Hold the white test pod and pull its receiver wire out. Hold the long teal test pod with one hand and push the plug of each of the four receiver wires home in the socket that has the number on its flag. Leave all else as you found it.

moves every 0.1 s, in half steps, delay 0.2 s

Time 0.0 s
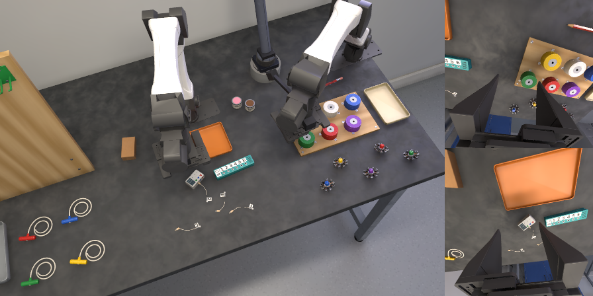C560 R456739382500600502593499538075 L532740407501600502593499537075

hold
R503504497500494500500 L493492496493502510500
R506512492500484500500 L482480487479504522500
R512524486499474499500 L472464482466506537500
R516532482499466499500 L468450478456510547500
R518536478499460499500 L467442479449512554500
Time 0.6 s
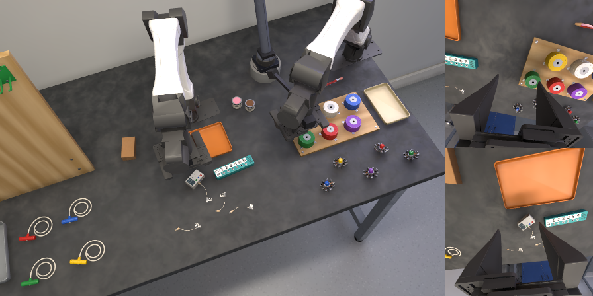C560 R456740381500600502590499543075 L530738405492600494593509535075

R519538477497456500500 L467442482447512552500
R522538479497456500500 L468442486446512551500
R523540481499458499500 L471440489446514551500
R519538485499466499500 L478436494446514548500
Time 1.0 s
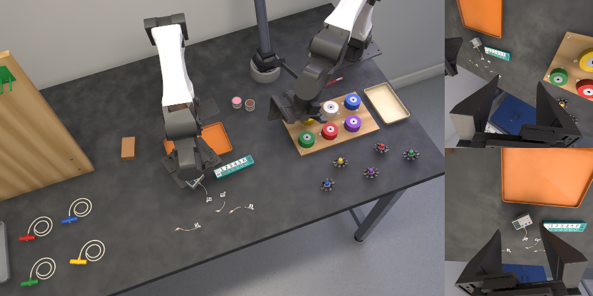C560 R459746377501600500576500565075 L523728401459584465585549519075

R515538489500474500500 L483432499448514546500
R509534495500482500500 L487428507446514545500
R504532496501490499500 L492428515445516543500
R501522499 L497446517458512534500
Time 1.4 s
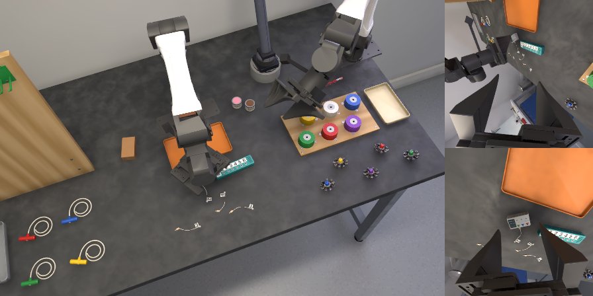C560 R463753374501600499561500579075 L518716399434551446566575491075

L500470511478508518500
L500490506
hold
L503498503499500501500
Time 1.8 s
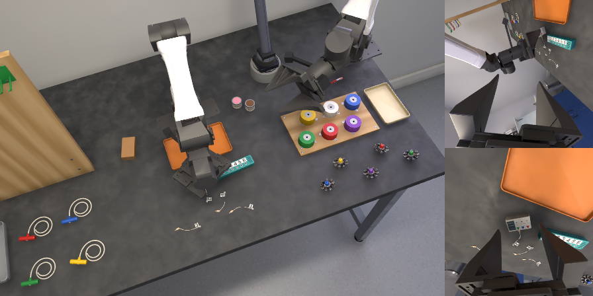C560 R463756374502600499559500581075 L517708402423525442550581469075

R499512501501498501500
R499526501
R496536501501500501500
R496538501
R499528501
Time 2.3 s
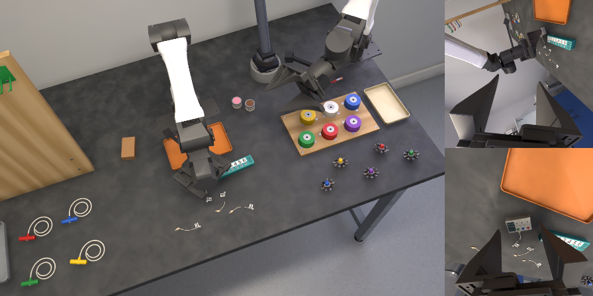C560 R463758374501600499559500581075 L517708402423525442550581469075

R499516501
hold
R497504500501500501460
R497504503501500501460
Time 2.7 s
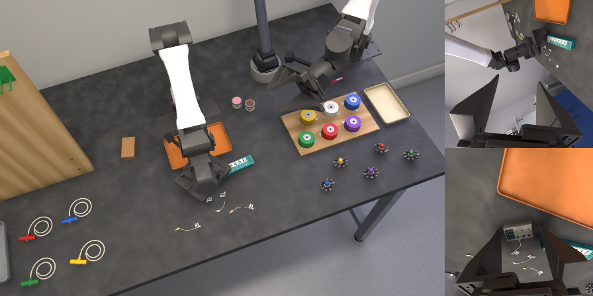C560 R463763374501600500559500581075 L517708402423525442550581469075

R499502501501500501460
R497502500501500501490
R496502501500500500490
R497502500499500501490
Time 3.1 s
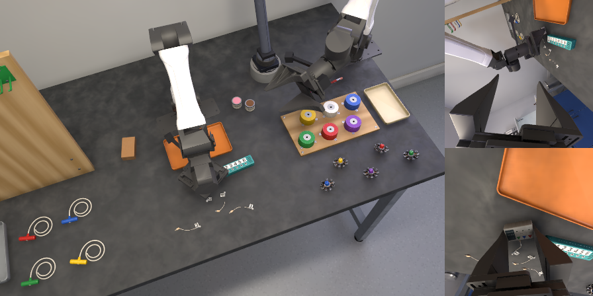C560 R463763374501600500559500581049 L517708402423525442550581469075

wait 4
R499480501500500500500 L509488513488504508500
R503456503501498499500 L519476529478508515460
R515432513505496490500 L524468543468512522460
R526422528506492480500 L524462549462512524460
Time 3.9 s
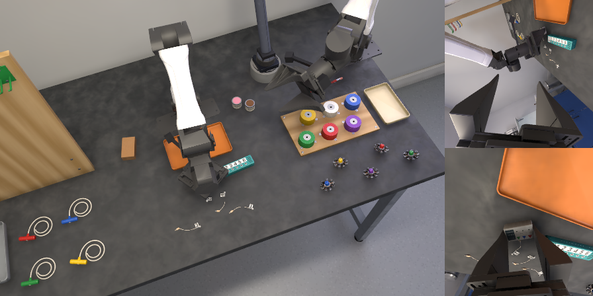C560 R462762374501600500559499581049 L518707402422523442548581467075

R542416551511488468500 L525462553461514526473
R556416565514486462500 L528462556462514524500
R568416570513486458500 L528464553462514524500
R574416565508488456500 L525466553464512523500
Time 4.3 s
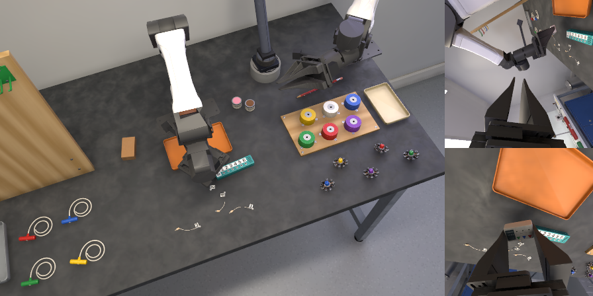C560 R467749379512599505555489583049 L522701411416498445533577446016

R577416562507490455500 L522468550465512522500
R579416561504492455500 L521468549468512519500
R580420562503494453500 L511472539474510516500
R583420562502494452500 L496478525480508511500
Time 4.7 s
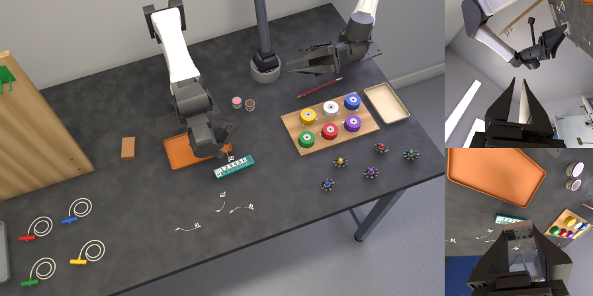C560 R480734391538592514542470585049 L527694420415474455518567428016

R583418565502494452500 L483486508
R580414568503494453500 L472490499496504501500
R576412569506492453500 L477490496
R573410569509490454500 L489492497
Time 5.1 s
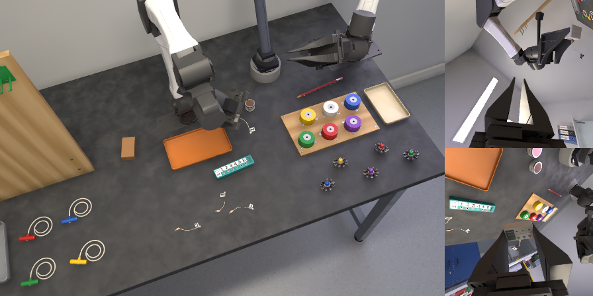C560 R495720402563576517528458586049 L527690425415462463510557418016

R570410572510486455500
R564412577511482457500
R550416577511480462500
R533430570512482469500
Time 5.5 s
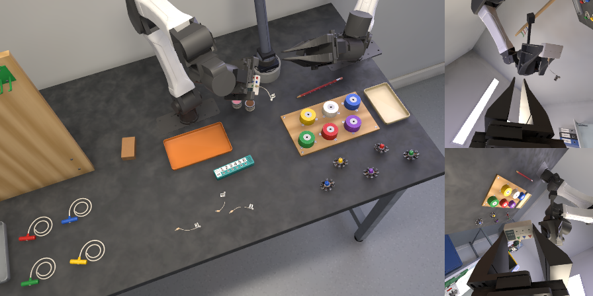C560 R509704415580555524509449585049 L525689424415461465508556418016

R517456547509488480500
hold
hold
hold
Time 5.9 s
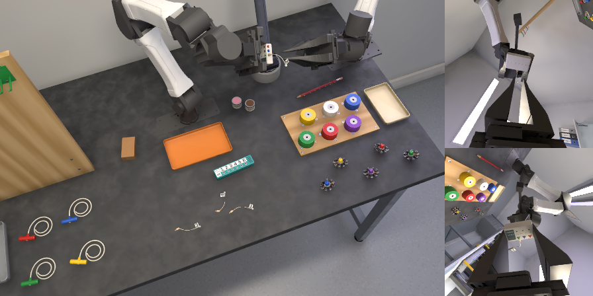C560 R516692427586536536489443582049 L525689424415461465508556418016

hold
hold
hold
hold
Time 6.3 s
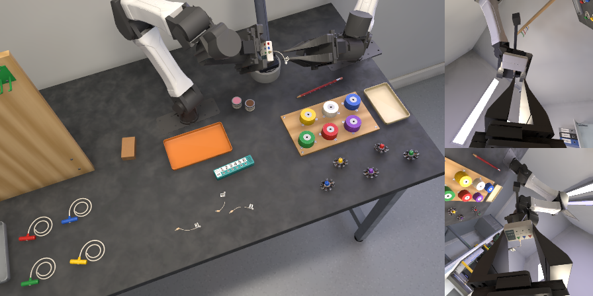C560 R516691427586535536489443581049 L525689424415461465508556418016

L489486500499500501500
L479476498497500503500
L470472495
L466474493
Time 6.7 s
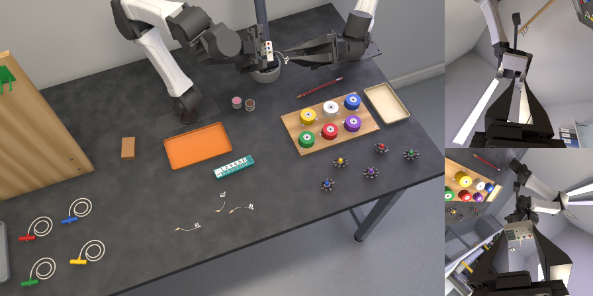C560 R516691427586535536489443581049 L524688424415461465508556418016

L466482493
L469488493
L480494494
hold
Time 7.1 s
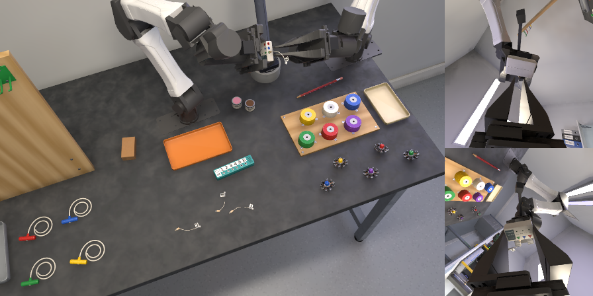C560 R516691427586535536489443581049 L518684424415460466507555417016

hold
hold
hold
L499498499499500501484
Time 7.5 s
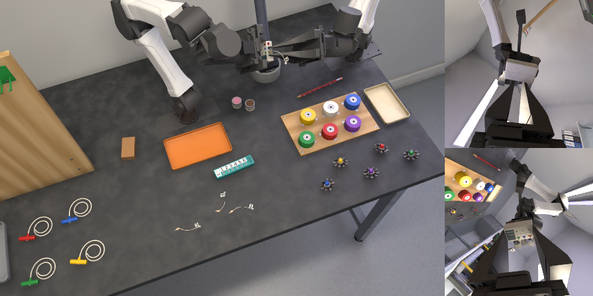C560 R516691427586535536489443581049 L516683423415460465507556417016

hold
hold
hold
hold
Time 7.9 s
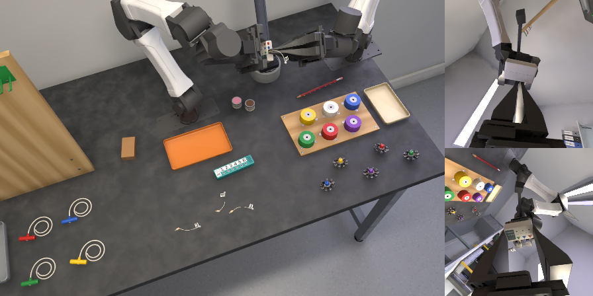C560 R516691427586535536489443581049 L516683423415460465507555417004

hold
R494506508504498504500 L507480493494494505500
R490514515510498507500 L515464486491488511500
R484520521515498513500 L520446484488484517500
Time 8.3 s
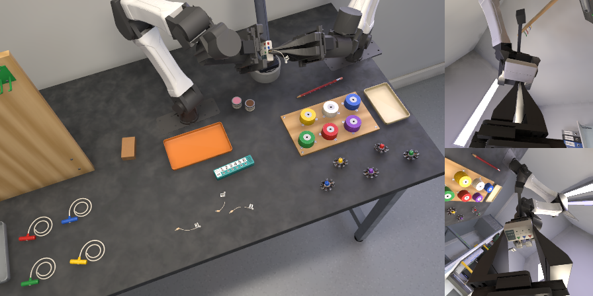C560 R516691427586535536489443581049 L516683423415459466507555417004

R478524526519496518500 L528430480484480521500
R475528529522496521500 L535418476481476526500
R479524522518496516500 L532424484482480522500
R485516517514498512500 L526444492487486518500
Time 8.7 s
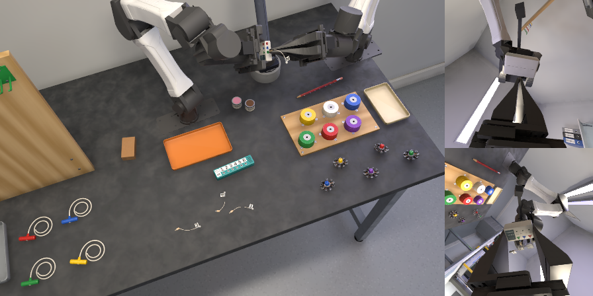C560 R515692429585537538490439579049 L518680421419456462509554416004

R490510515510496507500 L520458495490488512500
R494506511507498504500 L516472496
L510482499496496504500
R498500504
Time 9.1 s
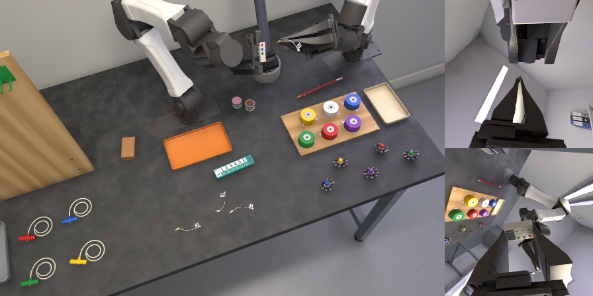C560 R512696432581540543495432573049 L522670419428444459512548413004

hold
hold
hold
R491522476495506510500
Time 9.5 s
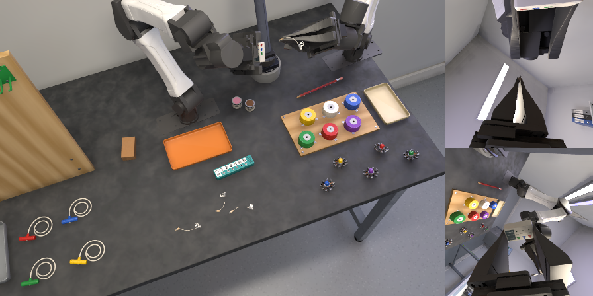C560 R511696432581540543496431572049 L523669419429443459513547413004

R480546447487512521500
R464564424482516531500
R450570415480516538500
R436574414482512542500
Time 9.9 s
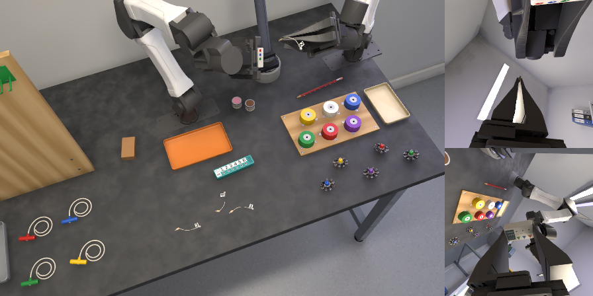C560 R510701428579547539503434575049 L523669419429443459513547413004

R426574418484508545500
R418574424489504543500
R413574425490504545500
R412574426493502545500
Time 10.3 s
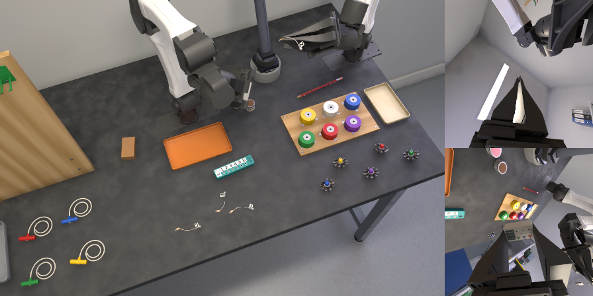C560 R499715412567570525525447581049 L523669419429443459513547413004

R410576425494502547500
R412578424493502545500
R415578418489504546500
R421582415484506545500
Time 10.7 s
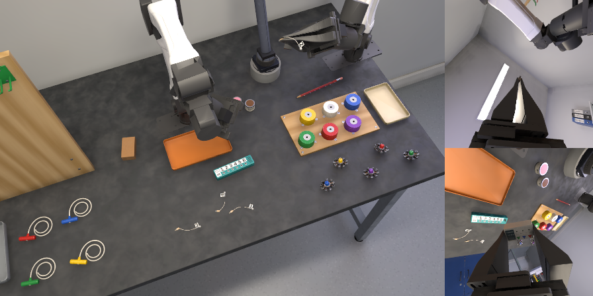C560 R483728398544588520540461583049 L523669419429443459513547413004

R429584413480510543500
R439586417479512539500
R450582429481514532500
R469576455487510521500
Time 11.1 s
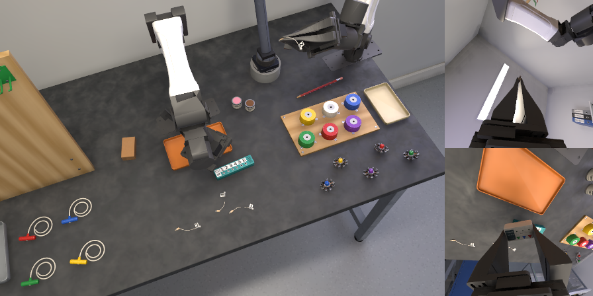C560 R468743382517598509552483584049 L523669419429443459513547413004

R484568480494506511500
R492554497
R497540503
R497526503501500501500
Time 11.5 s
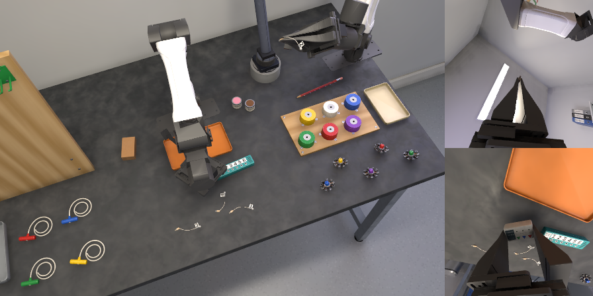C560 R462757372502600499558500581049 L523669419429443459513547413004

R496520501
hold
R497508503
hold
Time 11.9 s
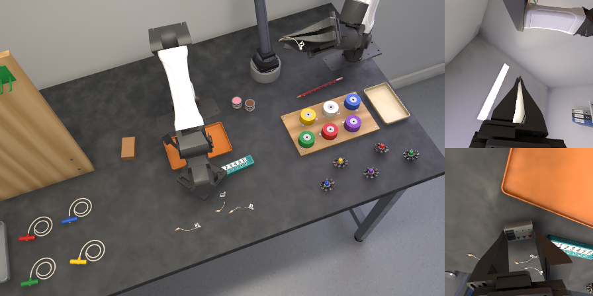C560 R462763372502600499559500581049 L523669419429443459513547413004

hold
R500500500500500500500
hold
hold
hold
R500500500
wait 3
R500500500500500500526
hold
hold
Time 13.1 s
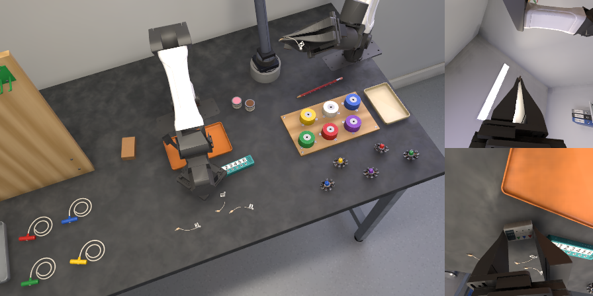C560 R462763373502600499558499581050 L523669419429443459513547413004

hold
R500496500
R499478499
R499458499
R507440499497492500500
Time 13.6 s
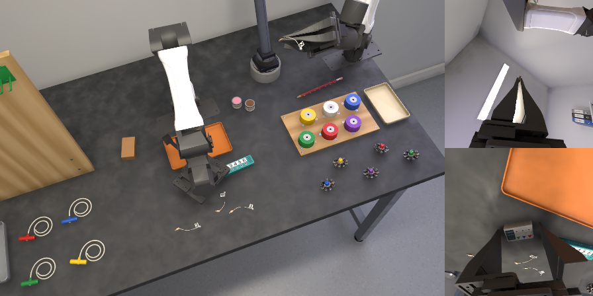C560 R462763373502600500558499581075 L523669419429443459513547413004

R518436502497482500500
R536454510500466500500
R555474515500452500483
R564490519499440501500
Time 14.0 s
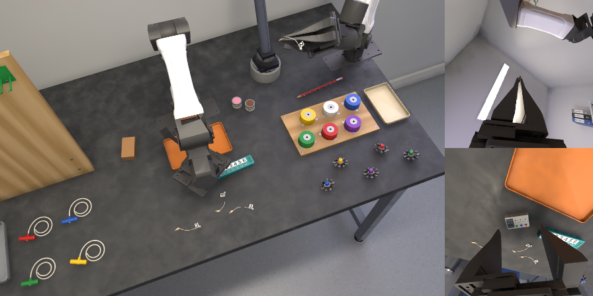C560 R464753373502600499553500585075 L523669419429443459513547413004

R567494522499434501500
R567498525500432503500
R567502525500432503500
R567502525500434503500
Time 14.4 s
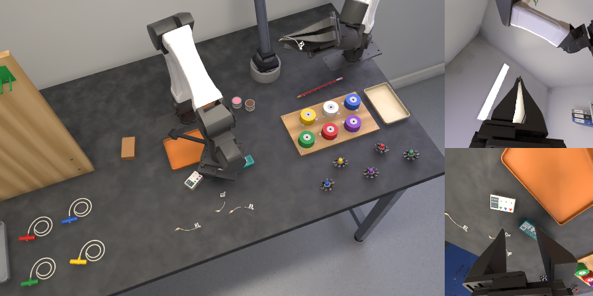C560 R476751376502600500517500599058 L523669419429443459513547413004

R566504526500436503500
R560512523500440503500
R550520519500450503500
R534528512500468503500
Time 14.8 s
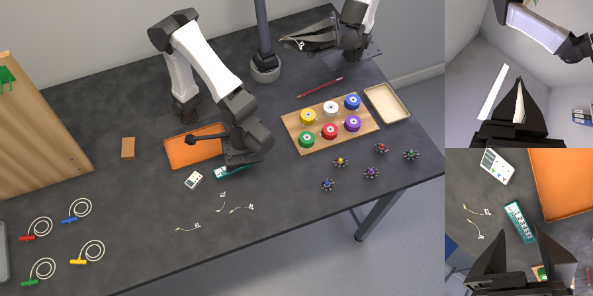C560 R489751381501600500474500597058 L523669419429443459513547413004

R517532509500482503500
R506524503
hold
hold
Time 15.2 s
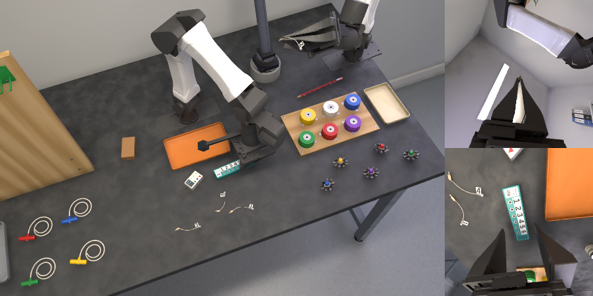C560 R495756383500600500456500590058 L523669419429443459513547413004

hold
R500516500
R500530500
R500538503
R500534503499500501500
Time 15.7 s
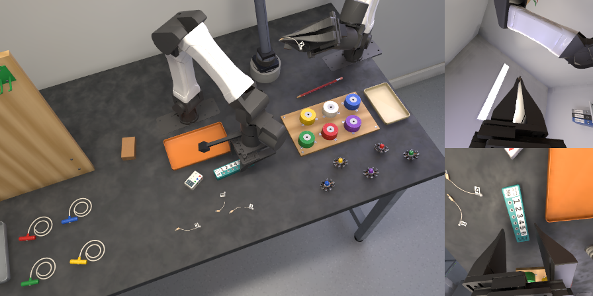C560 R495757383500600500456500590058 L523669419429443459513547413004

R500524503
R499512501
R499504501500500500500
R499502501500500500460
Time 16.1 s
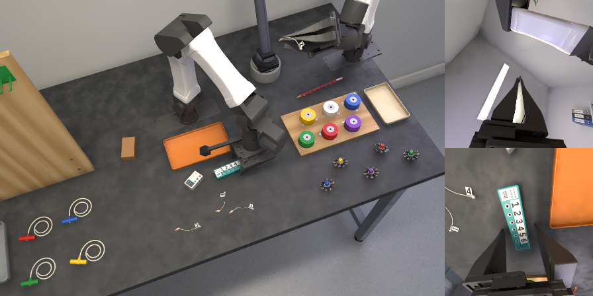C560 R495763383500600500456500590058 L523669419429443459513547413004

R500502500500500500460
R500502500500500500460
R500502500500500500490
R500502500500500500490
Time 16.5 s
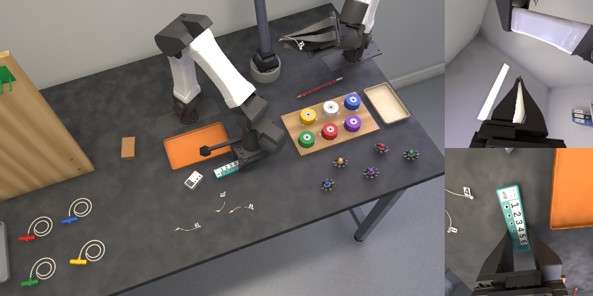C560 R495763383500600500456500590029 L523669419429443459513547413004

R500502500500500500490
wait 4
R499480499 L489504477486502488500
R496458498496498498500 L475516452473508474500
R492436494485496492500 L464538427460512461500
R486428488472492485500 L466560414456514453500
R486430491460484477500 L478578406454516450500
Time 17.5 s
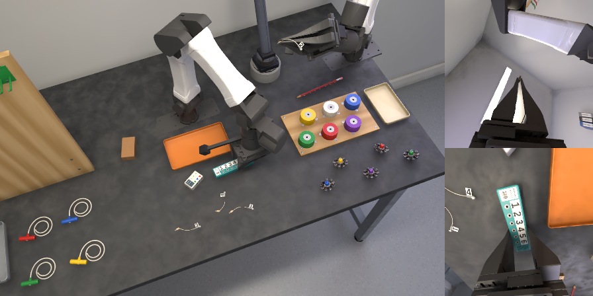C560 R494760384499600500456500590029 L521669415424445465514539409004

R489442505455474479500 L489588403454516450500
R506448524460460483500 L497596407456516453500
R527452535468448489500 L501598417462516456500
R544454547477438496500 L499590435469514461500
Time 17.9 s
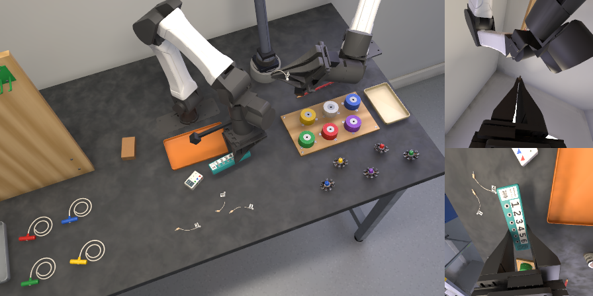C560 R492748383513597478449526582029 L516682399408464487511506401004

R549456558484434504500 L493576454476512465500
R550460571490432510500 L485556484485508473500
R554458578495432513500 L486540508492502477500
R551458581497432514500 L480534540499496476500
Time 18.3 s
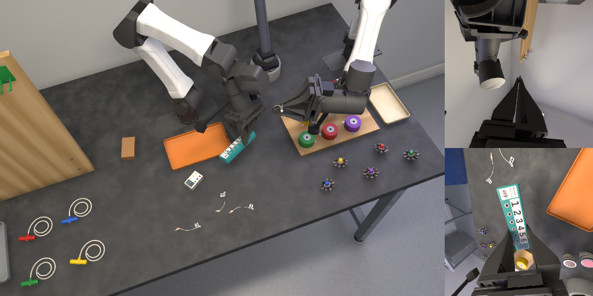C560 R499740391527592472425539554029 L515698387401487502500482402004

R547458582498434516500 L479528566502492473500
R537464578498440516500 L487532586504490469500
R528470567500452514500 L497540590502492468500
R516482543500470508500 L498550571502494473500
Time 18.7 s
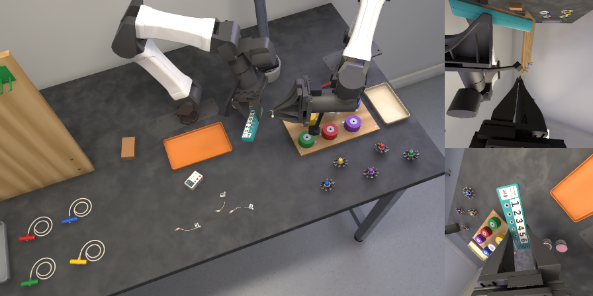C560 R508733406528594483406531515029 L512705392400503501498480402004

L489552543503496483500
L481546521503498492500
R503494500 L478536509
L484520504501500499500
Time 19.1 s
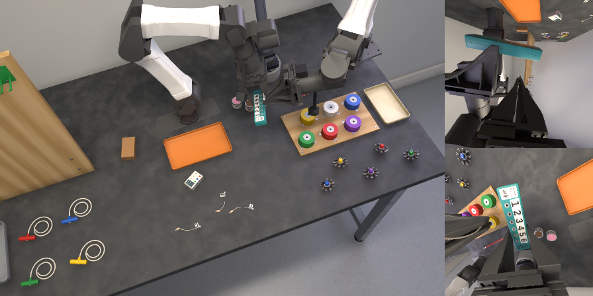C560 R512730415525596489403524494029 L511713405402520498499482402004

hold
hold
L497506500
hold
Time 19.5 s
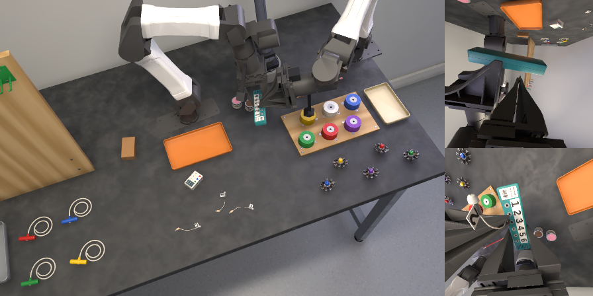C560 R512730415525596489403524494029 L508717407402522498499483401004

hold
hold
hold
hold
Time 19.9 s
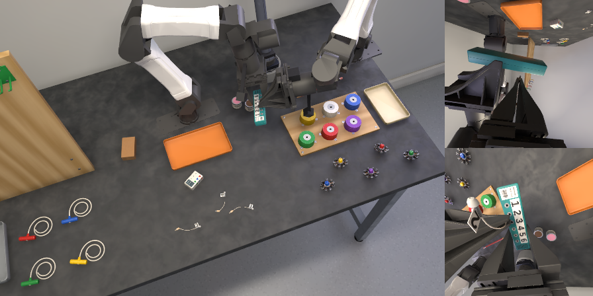C560 R512730415525596489403524494029 L508717407402521498499483401004

L500510500
L500516500499500499500
L498520504
L500520500
hold
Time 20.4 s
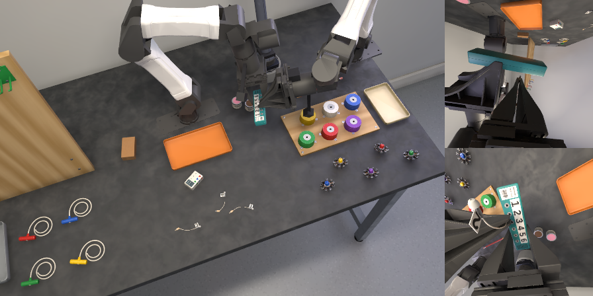C560 R512730415525596489403524494029 L508718407402522498498482402004

hold
hold
L500508500
hold
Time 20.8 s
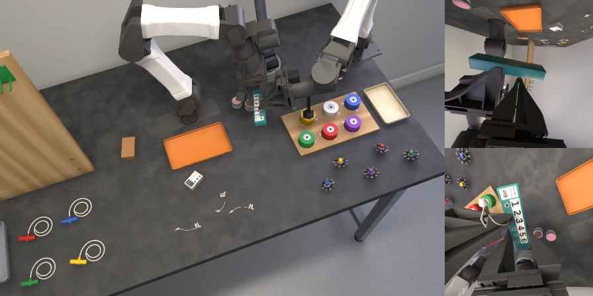C560 R511730415525596489403524494029 L508720407402522498498482402004

hold
hold
hold
R506494500 L503510500501498499500
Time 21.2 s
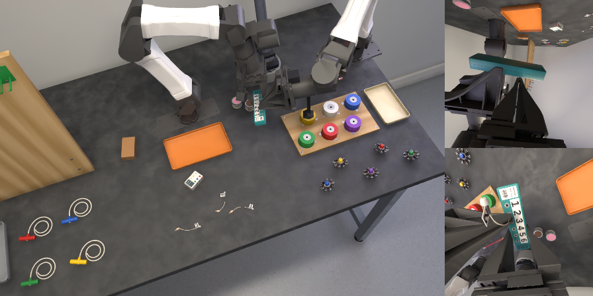C560 R511730415525596489403524494029 L508720407402522498498482402004

R507492499 L504514499503496497500
R509490497497498497500 L507524502507496493500
R509484495495498494500 L510536502510496490500
R510478490493500490500 L517556503517494486500
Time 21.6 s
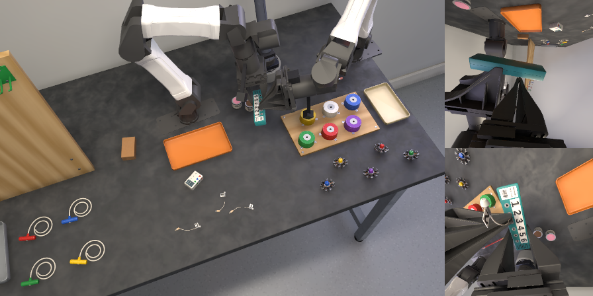C560 R511730415524596489403523494029 L508720407402522497499482402004

R510470485491502487500 L524578505525490482500
R513462482486502485500 L532602511533486474500
R515454478484504482500 L542628516542484469500
R518448472482504481500 L550648521548480463500
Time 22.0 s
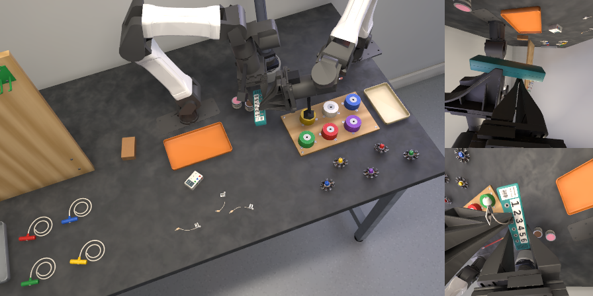C560 R512730415524596489403524494029 L509721406403523497499483402004

R519442468479506478500 L557664526554478458500
L560668526554478458500
R519442468 L559666525554478458500
L559666525
